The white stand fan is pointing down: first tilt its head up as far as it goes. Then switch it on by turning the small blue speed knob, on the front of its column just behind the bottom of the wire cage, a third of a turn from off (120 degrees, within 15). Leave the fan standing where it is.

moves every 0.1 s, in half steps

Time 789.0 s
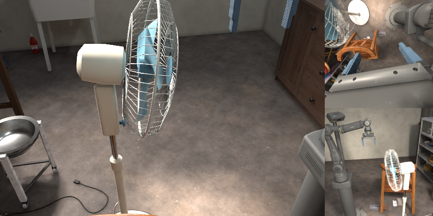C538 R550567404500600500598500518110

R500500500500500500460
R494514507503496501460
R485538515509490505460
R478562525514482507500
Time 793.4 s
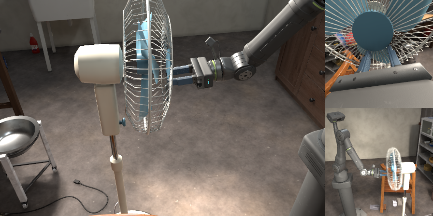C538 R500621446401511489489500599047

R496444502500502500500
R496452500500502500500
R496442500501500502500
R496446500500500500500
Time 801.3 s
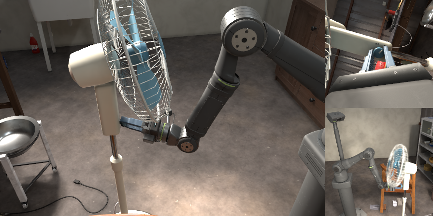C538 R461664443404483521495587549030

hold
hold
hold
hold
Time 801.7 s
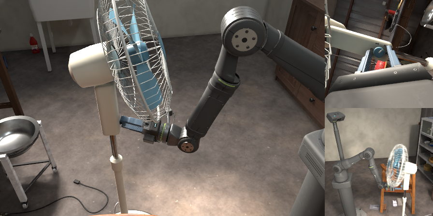C538 R462664443404483521495587549046

R507500501
R528504503
R551510506
R573520507501496497500
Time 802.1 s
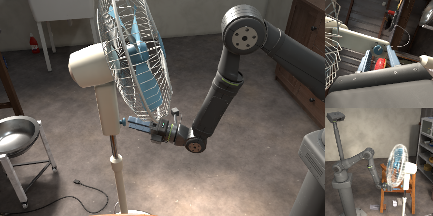C538 R470666444403483520495587550046

R587528507501494497534
R588534506501492497500
R590540506500490496500
R591542507499490494500
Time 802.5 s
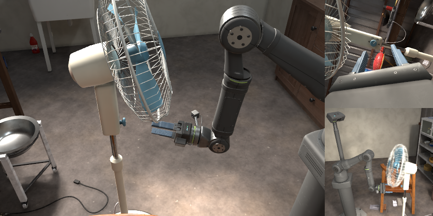C538 R490674445402487514495587550078

R584538506502490495500
R563530504500492496500
R546522504499494498500
R522512501
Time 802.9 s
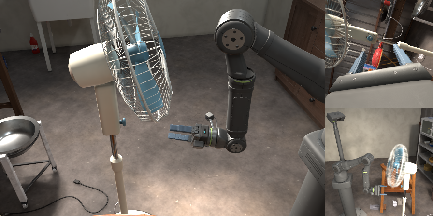C538 R502680446401490509495587549080

hold
hold
hold
hold
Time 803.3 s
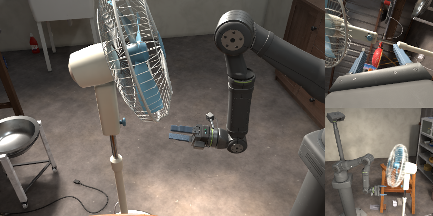C538 R503680446401489508495587549080

hold
hold
hold
hold
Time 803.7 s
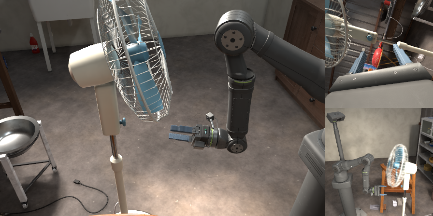C538 R502680446401489508495587549080

hold
hold
hold
hold
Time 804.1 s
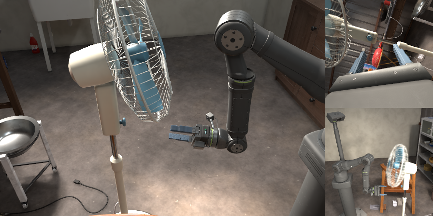C538 R502680446401489508495587549080

hold
hold
hold
hold
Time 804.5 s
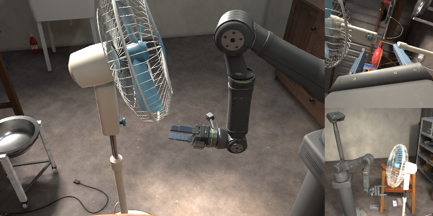C538 R502680446401489508495587549080

hold
hold
hold
hold
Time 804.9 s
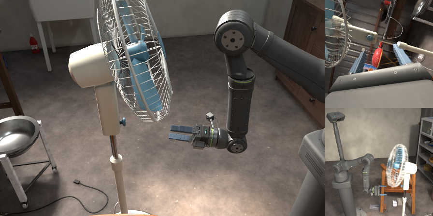C538 R502680446401489508495587549080

hold
hold
hold
hold
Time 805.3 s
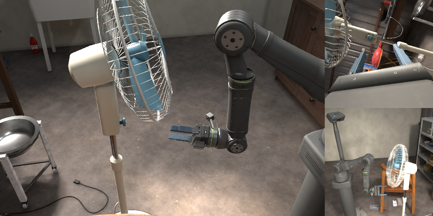C538 R502680446401489508495587549080

hold
hold
hold
hold
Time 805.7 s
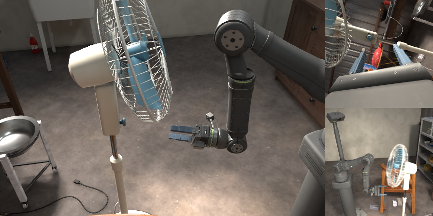C538 R502680446401489508495587549080

hold
hold
hold
hold
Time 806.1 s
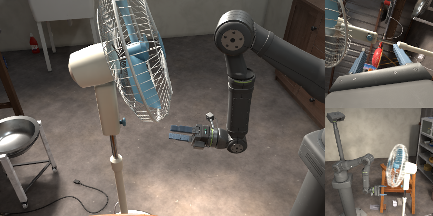C538 R502680446401489508495587549080

hold
hold
hold
hold
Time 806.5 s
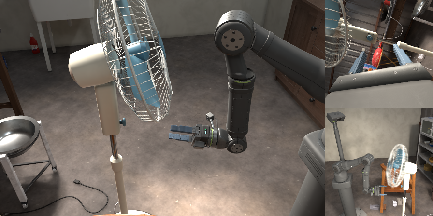C538 R502680446401489508495587549080

hold
hold
hold
hold
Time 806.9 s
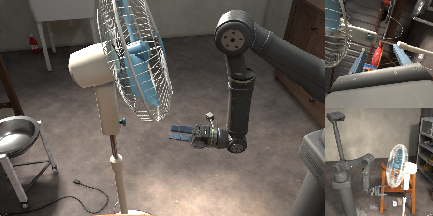C538 R502680446401489508495587549080

done
